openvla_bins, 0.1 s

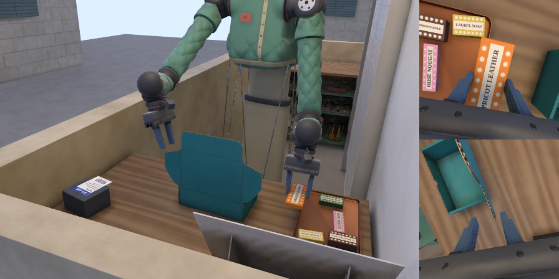R -148 12 1185, 24 95 22, -55 32 -77, 40. L 296 179 1149, -12 98 16, -92 -17 35, 55. Base. Camera 709, 2 -92 -39

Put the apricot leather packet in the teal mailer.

128 128 128 128 128 128 93 110 125 132 128 130 128 101 128 128 128
